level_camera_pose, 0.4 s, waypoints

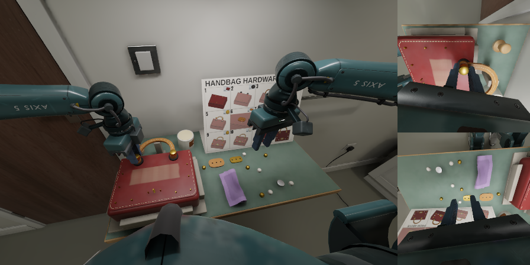R 187 308 280, 0 100 -1, -94 0 -35, 30. L -205 365 277, 0 100 0, 5 0 100, 22. Base. Head -10 43. Camera 480, 0 68 73, 100 0 0
R547577320500600499406500465030 L449591319500600500505500600022 B500500500 E500500

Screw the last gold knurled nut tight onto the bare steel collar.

L449591319500600500582500557000
